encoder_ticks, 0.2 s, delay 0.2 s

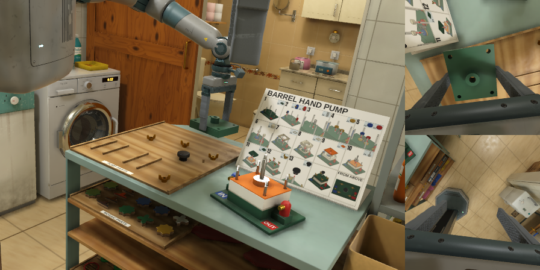R joints 125 58 -98 126 -62 97 -112, 435 -288 497, 0 0 -100, 0 -100 0, 128. L joints 67 86 -91 103 -98 68 -19, 436 594 140, 0 0 -100, -63 -78 0, 110. Torso joints 904. Camera 411 -687 530, -1 95 -32, 99 5 11
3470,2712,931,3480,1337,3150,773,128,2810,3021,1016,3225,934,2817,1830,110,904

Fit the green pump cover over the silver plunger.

3471,2712,931,3481,1338,3150,773,128,2919,2897,981,3304,917,2907,1987,100,904
